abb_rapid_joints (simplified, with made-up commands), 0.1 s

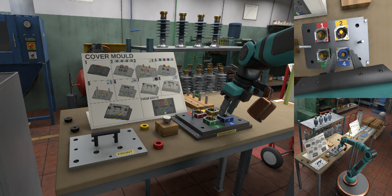R joints 36 -26 131 11 58 147, 398 -201 65, 34 -4 -94, -13 -99 0, 42. Base. Camera 81 434 315, 75 -60 -30, -62 -78 1
MoveAbsJ [36.1,-25.7,130.9,11.0,57.8,146.9], v10, fine, tool0;
g_MoveTo 42.2;
Set_base [0.0,0.0,0.0];

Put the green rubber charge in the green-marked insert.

MoveAbsJ [36.3,-24.8,127.9,11.0,59.6,146.7], v150, fine, tool0;
